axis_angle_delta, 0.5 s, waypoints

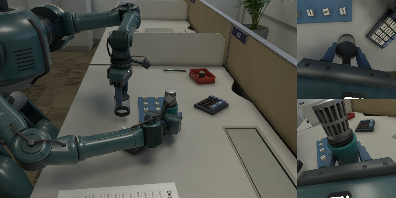R 571 66 55, 9 97 -22, 100 -10 0, 53. L 394 66 85, 0 0 -100, 3 -100 0, 52. Base. Camera 694 -758 528, -21 87 -45, 97 25 2

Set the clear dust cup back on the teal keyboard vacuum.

right position: 0.0 0.0 -0.1; rotation: -0.43 -0.28 -0.86 0.3; gripper: 4.3
left position: 5.2 -0.5 11.7; rotation: -0.01 -0.01 1.00 14.3; gripper: 4.3
base: 0.0 0.0 0.0
